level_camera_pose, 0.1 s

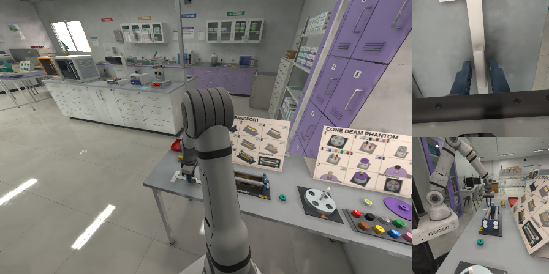R -79 616 520, 0 100 0, -28 0 -96, 26. Base. Camera 638, 0 55 83, 100 0 0
R480654380500600500472500404026 B500500500

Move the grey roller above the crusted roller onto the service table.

R480654380500600500472500404032
